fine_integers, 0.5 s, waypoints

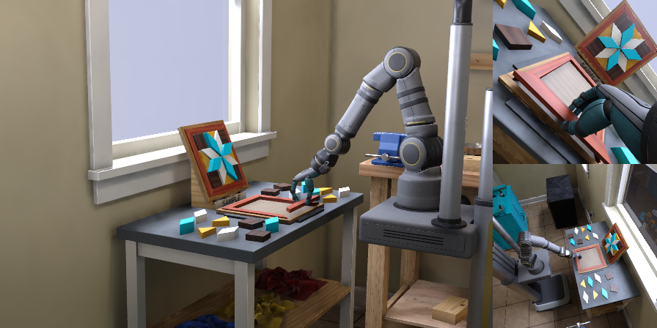R 429 2 49, 1 0 -100, 100 1 1, 20, tips 13 23 105, 18 56 106, 4 56 106. Base. Camera -437 1891 527, 49 -86 -17, -87 -49 1
42892,211,4878,22046,22236,50,2013,1293,2341,10480,1810,5588,10578,382,5642,10572,0,0,0

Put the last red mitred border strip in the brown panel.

43006,223,4838,22050,22242,30,524,1348,2834,10381,1791,5241,10507,384,5551,10470,81,-1,1
